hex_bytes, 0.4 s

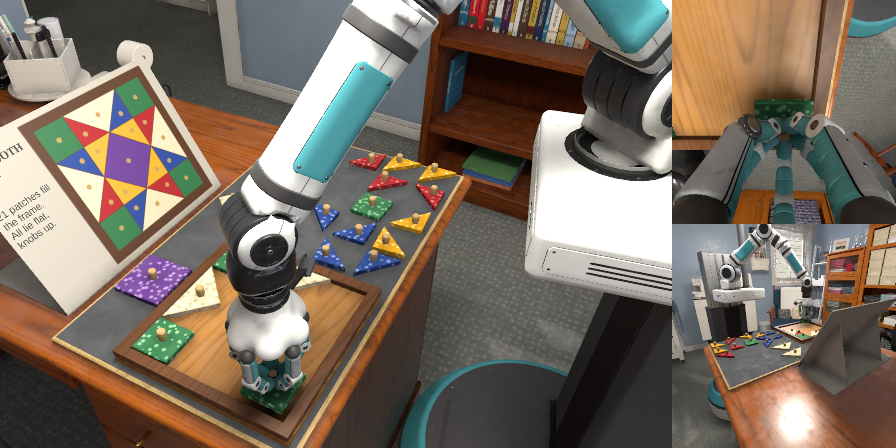R -81 628 457, 0 100 0, 15 0 -99, 8, tips 0 -12 147, 12 -4 146, 7 10 147, -7 10 147, -12 -4 146. Base. Camera 704, 0 63 78, 100 -1 0

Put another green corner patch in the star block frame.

7F980D89980280281BFFF800800800800800800800800800800800800800800800800800800
